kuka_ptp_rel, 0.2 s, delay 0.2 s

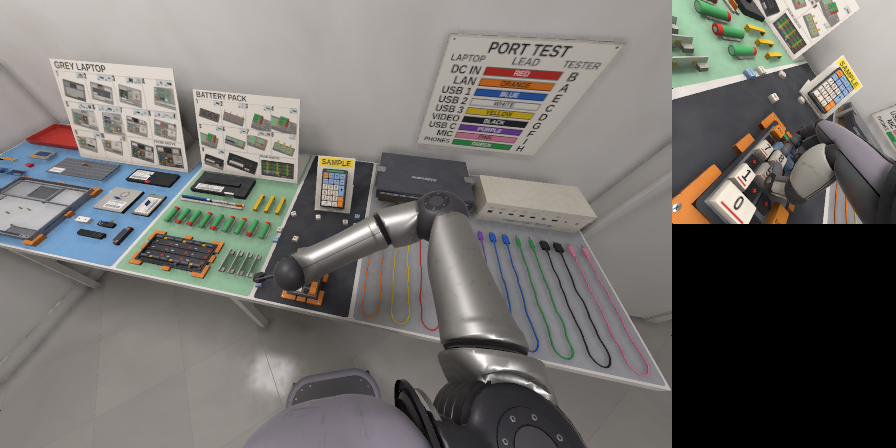R joints 92 18 66 115 -132 -86 123, 429 34 28, 0 0 -100, 96 -29 0, 6, tips 15 25 91, 15 50 92, 5 37 56, -8 35 50. Torso joints 751. Base. Head -8 52. Camera 125 -12 617, 61 -9 -79, -14 -99 0

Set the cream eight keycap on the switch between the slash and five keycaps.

GRIP(0.0)
